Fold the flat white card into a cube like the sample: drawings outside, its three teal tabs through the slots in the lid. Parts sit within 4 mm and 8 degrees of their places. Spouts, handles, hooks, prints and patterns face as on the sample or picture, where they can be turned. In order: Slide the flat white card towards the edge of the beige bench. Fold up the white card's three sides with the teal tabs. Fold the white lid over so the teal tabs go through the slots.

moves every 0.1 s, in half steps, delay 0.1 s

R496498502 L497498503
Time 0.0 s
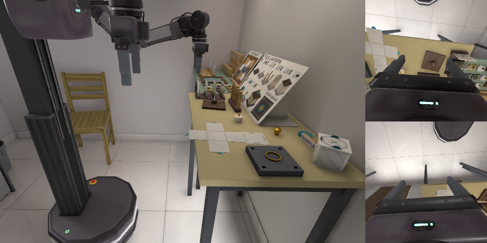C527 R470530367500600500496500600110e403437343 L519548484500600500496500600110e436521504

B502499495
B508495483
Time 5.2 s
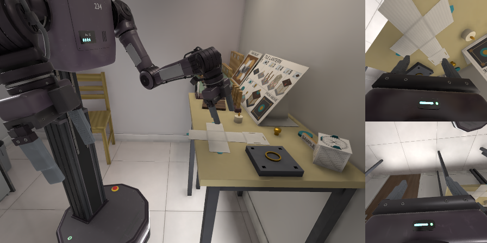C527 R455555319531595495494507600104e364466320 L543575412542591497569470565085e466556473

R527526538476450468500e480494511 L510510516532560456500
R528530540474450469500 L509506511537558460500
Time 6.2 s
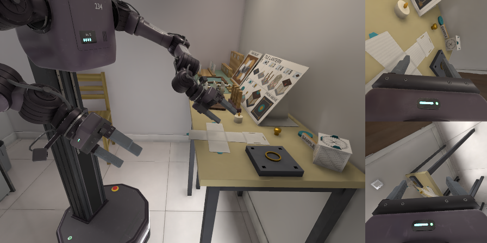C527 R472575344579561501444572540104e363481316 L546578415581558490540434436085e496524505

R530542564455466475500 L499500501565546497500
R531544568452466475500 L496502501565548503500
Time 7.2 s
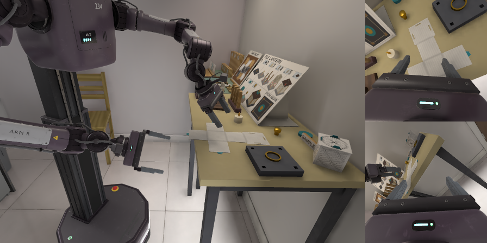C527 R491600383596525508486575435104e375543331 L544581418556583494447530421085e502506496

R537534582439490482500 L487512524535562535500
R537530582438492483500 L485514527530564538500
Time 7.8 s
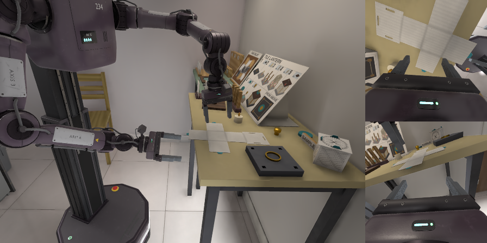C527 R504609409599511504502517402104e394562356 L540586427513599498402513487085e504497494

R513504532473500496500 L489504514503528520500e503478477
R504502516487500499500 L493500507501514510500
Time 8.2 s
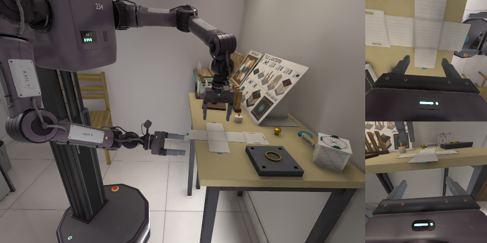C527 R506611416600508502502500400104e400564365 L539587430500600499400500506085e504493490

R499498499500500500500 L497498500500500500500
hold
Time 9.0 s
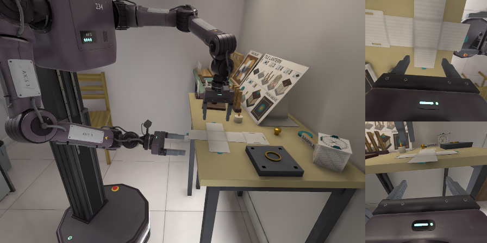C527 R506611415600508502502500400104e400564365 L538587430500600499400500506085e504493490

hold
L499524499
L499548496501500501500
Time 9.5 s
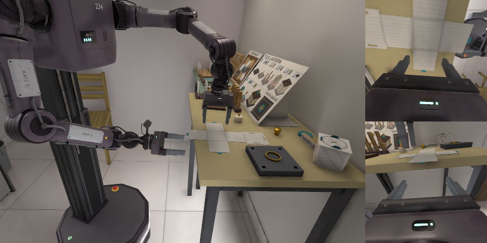C527 R506611415600508502502500400104e400564365 L538593429499600500400499506085e504496488

R503498500 L497524500
L497514503500500497486
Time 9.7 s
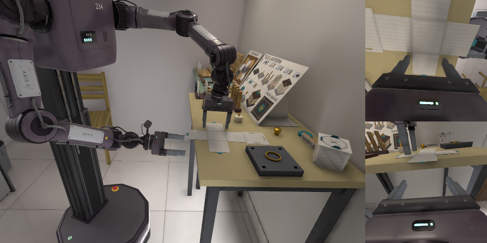C527 R507611415600509502502500400104e400564365 L538597429499600500400499506085e503498487

R500498500 L497506503
R501500499 L497502500500500500500
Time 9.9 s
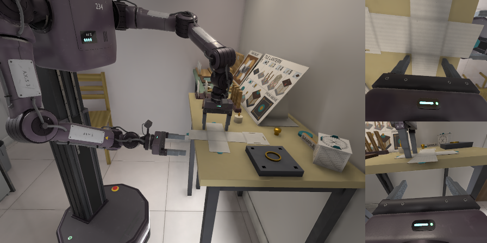C527 R507611415600508502502500400104e400564365 L538599429500600500400500506085e503499487

R504500499
L493502501
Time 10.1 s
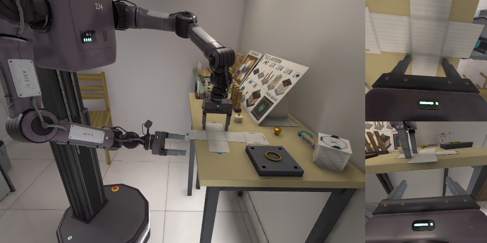C527 R507611415600508502502500400104e400564365 L538599429500600500400500506079e503499486

R503498500 L476500501
R503498500 L453500502500498500500
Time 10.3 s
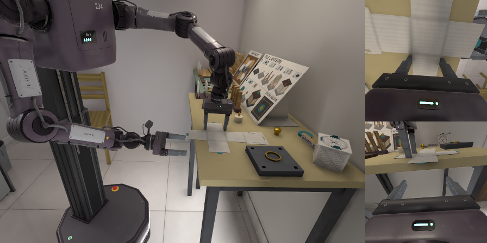C527 R508611415600508502502500400104e400564365 L538599429500600500400500506072e503499487

R500498500 L435500500500496500500
R500498500 L425500499500496500500
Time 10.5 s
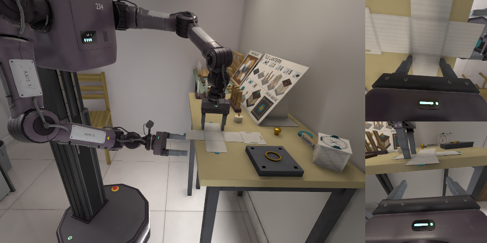C527 R509611415600508502502500400104e401564365 L534599429500600500400500505072e503499489

R501498499 L422500499500494500500
R503498497 L425500499500492500500
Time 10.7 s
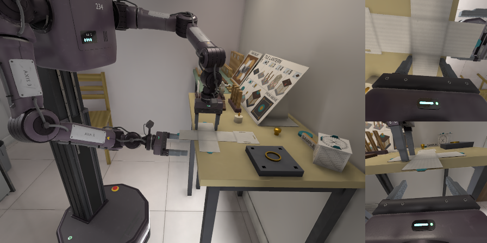C527 R509611415600508502502500400104e401564365 L527599429500600500400500504072e503499492

R501500499 L436498499500494500500
R503500500 L448498499501494501510
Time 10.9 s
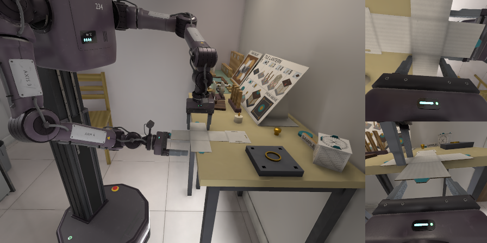C527 R509611415600508502502500400104e401564365 L518599429500600500400500501072e503500494

L470498499
R501498499 L489498500
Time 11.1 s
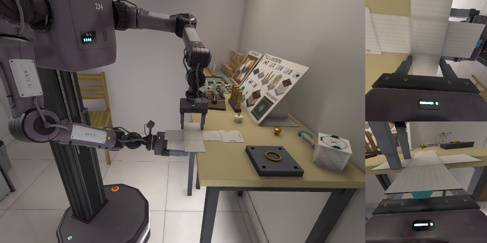C527 R510611415600508502502500400104e401564365 L513599429500600500400500498072e503500495

R501500499 L497498500
R501500499 L499496499
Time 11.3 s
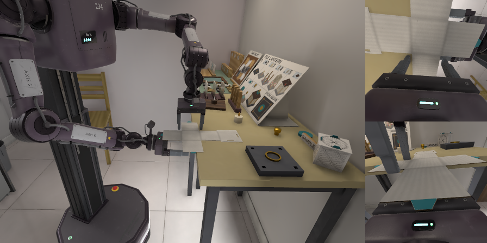C527 R510611415600508502502500400104e402564365 L512599429500600500400500498082e503501495

R500498500 L500490494
R500498500 L501484487499500499460
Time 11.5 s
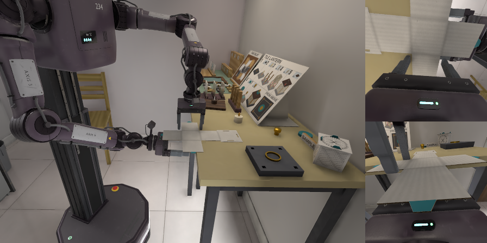C527 R510611415600508502502500400104e402564366 L512599428500600500400500498082e503501495

R500498500 L501486470500500500460
R501498499 L503490455500500500460
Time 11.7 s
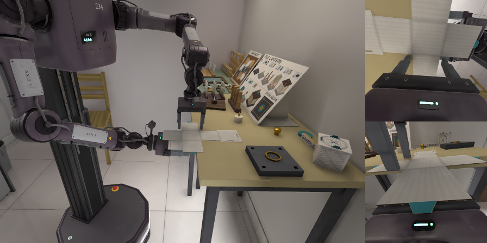C527 R510611415600508502502500400104e402564366 L512597427500600500400500498082e503500495

L505498449
L507504453500500500460
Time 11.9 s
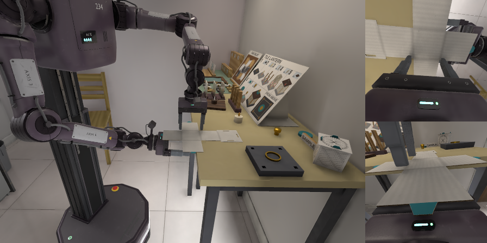C527 R511611415600508502502500400104e402564366 L512596422500600500400500498069e503500490

L503508469500500500471
L500510483
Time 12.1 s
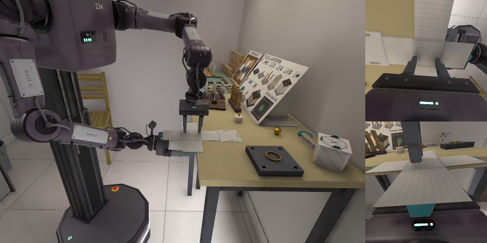C527 R511611414600508502502500400104e402564366 L513597417499600500400499498042e503500484

L500510494
L500506500
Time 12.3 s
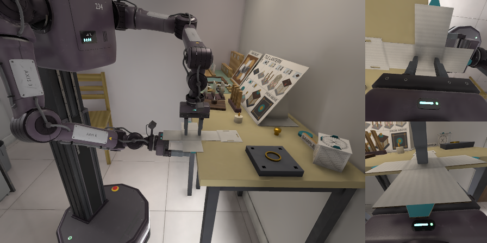C527 R511611414600508502502500400104e402564366 L514598415499600500400499498041e503501482

hold
R499500501 L496504501
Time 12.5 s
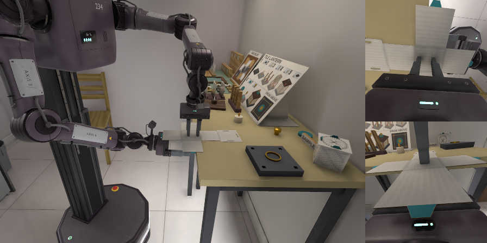C527 R511611415600508502502500400104e402564366 L514598415500600500400500498026e503502482

hold
hold
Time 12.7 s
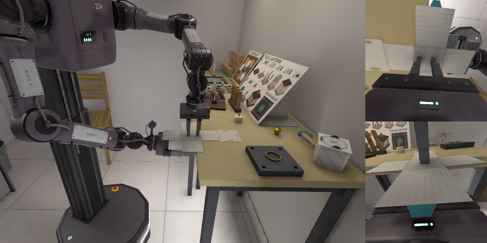C527 R511611415600508502502500400104e402564366 L514599415500600500400500498026e503502482

hold
hold
R500490500500500503500 L497506503
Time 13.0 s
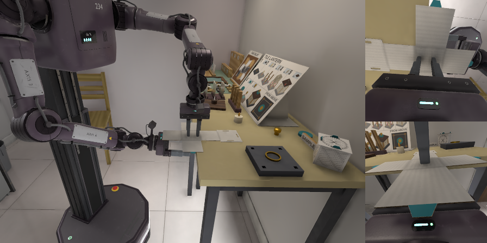C527 R511611415600508502502500400104e402564366 L514599415500600500400500498026e503502482

R500480500500500506497
R500472500501500507500
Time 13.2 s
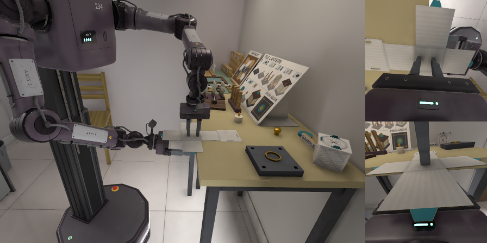C527 R511610415599510502502500400104e402564365 L514599415500600500400500498026e503502482

R500468500500500508500
R501464499499500510497
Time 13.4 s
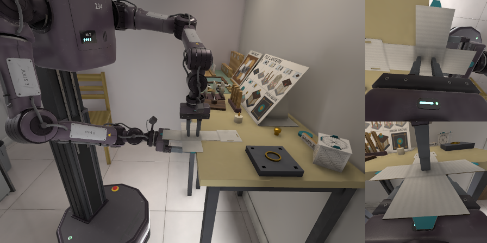C527 R511607415599513502502501400101e402563363 L514599415500600500400500498026e503502482

R500464500500500511500
R500466500501500513497
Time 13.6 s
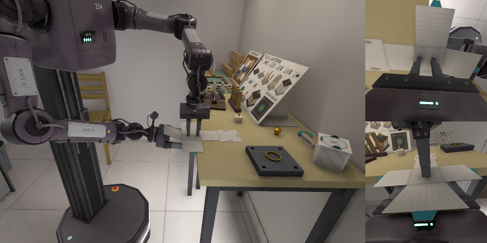C527 R511603415599517502502500400098e402562360 L514599415500600500400500498026e503502482

R500466500500500514500
R503466500499500516497
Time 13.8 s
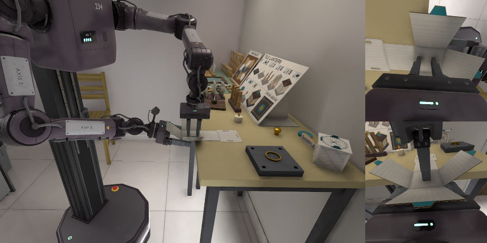C527 R511600415597522502502500400095e401561357 L514598415500600500400500498026e503502482

R507474501500500517500 L496508501
R511486500501500518497
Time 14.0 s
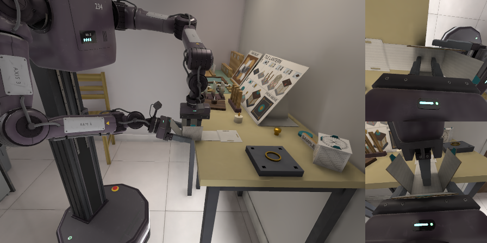C527 R512597415596528502502500400092e401560355 L514598415500600500400500498026e503502482

R513494501500500520500
R517500500499500516497
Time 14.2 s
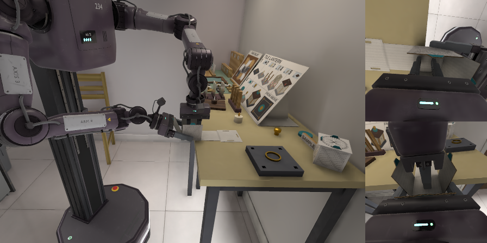C527 R513595415594535502502501400089e402559354 L514599415500600500400500498026e503502482

R518502501500500511500
R518504501500500508497
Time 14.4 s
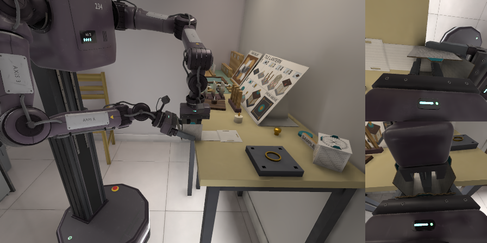C527 R515596415592540502502500400086e404559353 L514599415500600500400500498026e503502482

R517504500
R514504500
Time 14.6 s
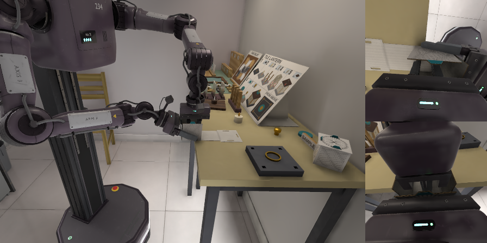C527 R517596415591542502502500400083e406559354 L514599415500600500400500498026e503502482

R508504500
hold
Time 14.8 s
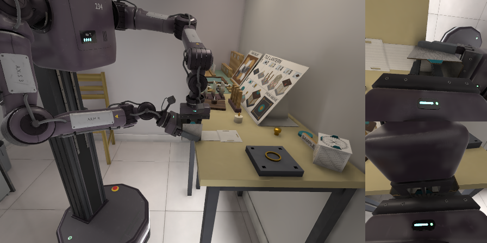C527 R519597415591542502502500400083e407559354 L514599415500600500400500498026e503502482

R500500500
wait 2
R501500501
R503500500500500500497
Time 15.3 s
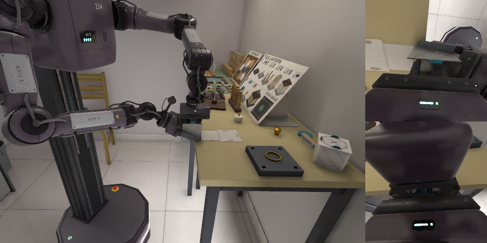C527 R519597415591542502502500400083e407559355 L514599415500600500400500498026e503502482

hold
hold
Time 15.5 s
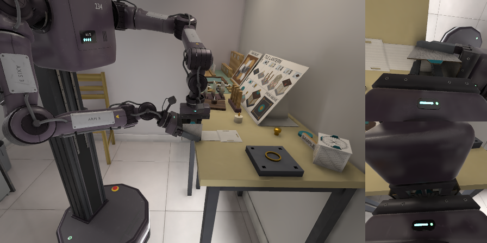C527 R519597415591542502502500400083e407559355 L514599415500600500400500498026e503502482

R501500501500500500509
R501500501500500500497
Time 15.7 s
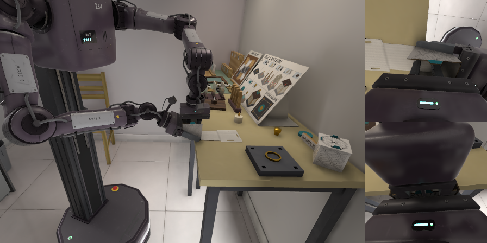C527 R519597415591542502502500400080e407559355 L514599415500600500400500498026e503502482

hold
hold
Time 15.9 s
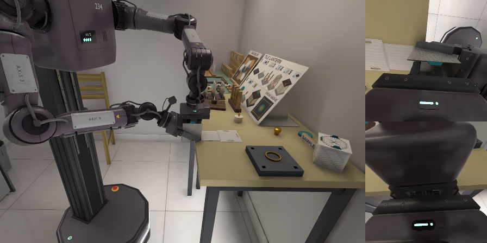C527 R519597415591542502502500400080e407559355 L514599415500600500400500498026e503502482

hold
hold
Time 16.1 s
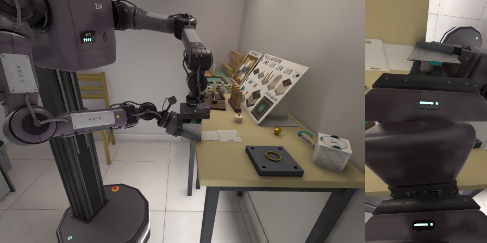C527 R519597415591542502502500400079e407559355 L514599415500600500400500498026e503502482

R499500501501498501497
R499500501501498501496
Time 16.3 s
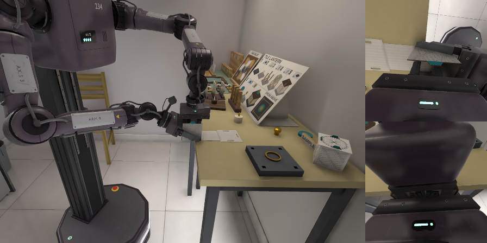C527 R519597415591542502502500400079e407559355 L514599415500600500400500498026e503502482

R499500501500500500509
hold
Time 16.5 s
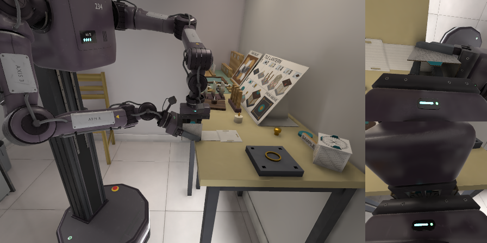C527 R519597415591542502502500400078e407559355 L514599414500600500400500497026e503502482

hold
hold
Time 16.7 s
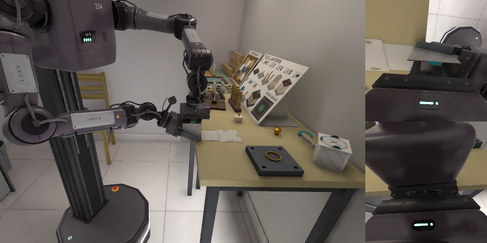C527 R519597415591542502502500400079e407559355 L514599414500600500400500497026e503502482

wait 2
L499478501500502500497
L499446501e503458506
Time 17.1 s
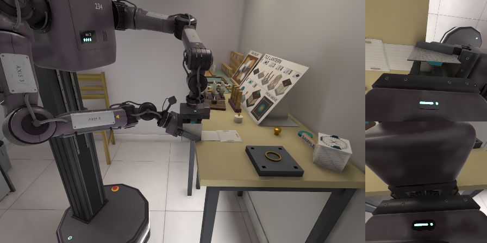C527 R519597415591542502502500400079e407559355 L514599414500600500400500498026e503502482

L503416500496500499500e506422511
L506406506492498500500e501420524
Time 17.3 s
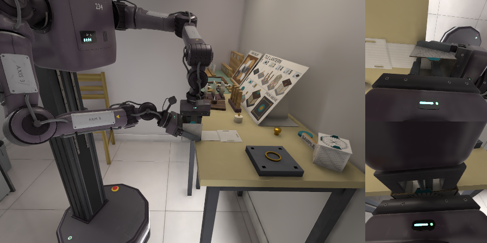C527 R520597415591542502502500400079e407559355 L514593414500600500400500498026e503498482

L518410515483500500497e500444559
L535426530476500501500e497470588
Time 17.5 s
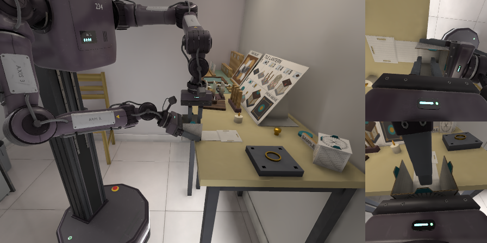C527 R520597415591542502502500400079e407559355 L515583415500600497400500498023e503488485

L557446545469500500497
R500496503 L572466558466500500500
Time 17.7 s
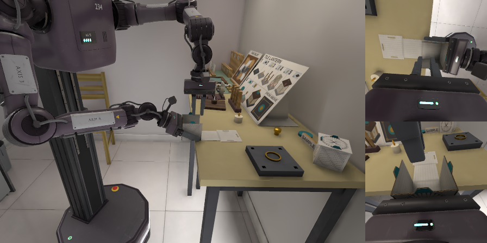C527 R519597415591542502502500400079e407559355 L519574417500599488400500498020e503484495

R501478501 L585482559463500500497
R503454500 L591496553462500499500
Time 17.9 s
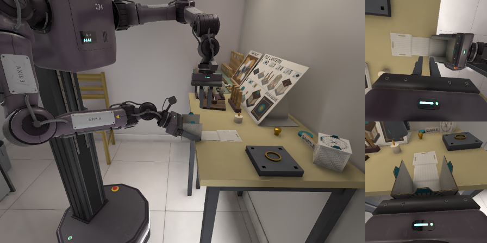C527 R519597415591542502502500400079e407559355 L527571424500597475400500498017e501485508

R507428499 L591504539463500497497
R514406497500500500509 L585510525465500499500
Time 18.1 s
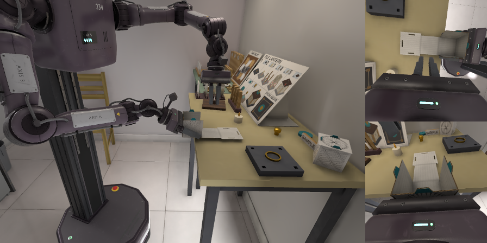C527 R520592415590543502502500400079e408559354 L537570430501592461400500498014e498488518

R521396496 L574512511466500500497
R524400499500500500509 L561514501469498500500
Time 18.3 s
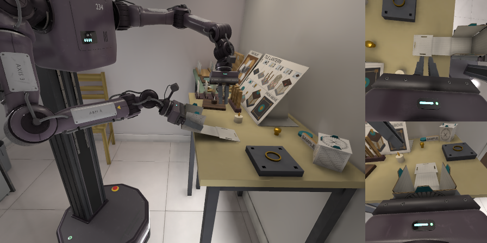C527 R522582415590543502502500400080e410557352 L547571433501586449400500498011e497491522

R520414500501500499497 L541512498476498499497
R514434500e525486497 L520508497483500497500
